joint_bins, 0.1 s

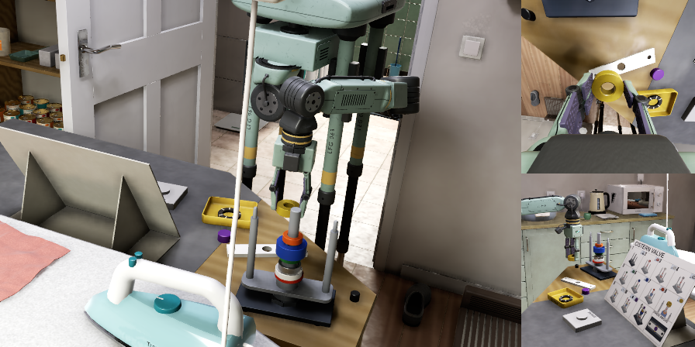R joints -91 104 76 110 -109 -98 -39, 598 243 134, 0 -1 -100, 30 -95 1, 49. Torso joints 585. Camera 1670 732 760, -80 -42 -43, -50 86 8

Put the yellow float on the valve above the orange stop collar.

136 132 127 111 127 123 134 87 128
